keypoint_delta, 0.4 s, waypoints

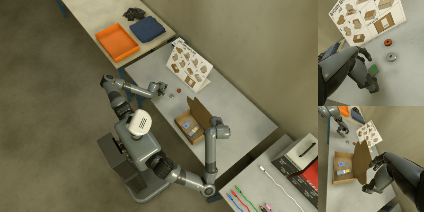R 306 1272 514, 1 100 0, 9 -1 100, 62, tips 17 7 124, 27 86 125, 6 86 125, -16 86 121. L -22 1566 980, 0 100 -1, -50 -1 -87, 35, tips 17 -11 112, 27 -81 114, 6 -44 75, -13 -40 67. Base. Camera 2438, -3 88 47, 100 3 0

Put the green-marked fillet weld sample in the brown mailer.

R500500500500500496501500505t500500500i500500500m500500500r500500500 L481514558514501501489500502t500500500i500500500m500500500r500500500
